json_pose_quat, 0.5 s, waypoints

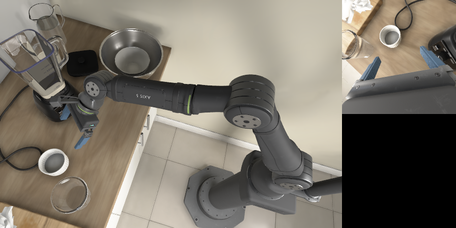R 779 101 125, 41 47 -79, 75 -66 0, 110. Camera 457 294 848, 3 -45 -89, -96 -27 11
{"arm": {"position": [0.779, 0.101, 0.125], "rotation": [0.136, -0.860, -0.391, -0.298], "gripper": 0.110}}

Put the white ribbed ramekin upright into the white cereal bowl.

{"arm": {"position": [0.805, 0.179, 0.081], "rotation": [0.143, -0.850, -0.415, -0.292]}}
